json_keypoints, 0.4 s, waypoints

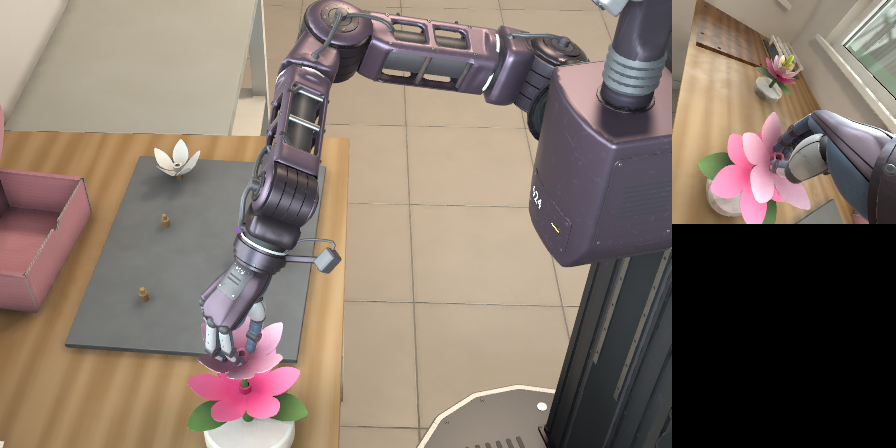R 550 99 170, -2 4 -100, 86 52 0, 9, tips 14 28 104, 20 49 106, 5 50 104, -9 36 48, -18 35 43. Base. Camera 592 783 1003, -17 -71 -68, -97 22 0
{"arm": {"points": [552.9, 94.2, 289.6, 537.8, 91.9, 169.7, 562.9, 107.0, 169.9], "thumb": [13.6, 27.9, 104.3], "index": [19.7, 49.2, 105.5], "middle": [5.1, 50.5, 104.0], "ring": [-8.6, 35.8, 47.7], "little": [-18.1, 34.9, 43.1]}, "base": [0.0, 0.0, 0.000]}

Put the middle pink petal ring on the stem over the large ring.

{"arm": {"points": [553.0, 94.3, 276.2, 542.2, 94.2, 156.3, 559.3, 104.7, 156.4], "thumb": [13.9, 31.2, 103.6], "index": [18.7, 44.6, 104.0], "middle": [5.1, 51.0, 104.6], "ring": [-8.6, 35.8, 48.7], "little": [-18.1, 34.9, 44.1]}, "base": [-0.1, 0.0, 0.000]}
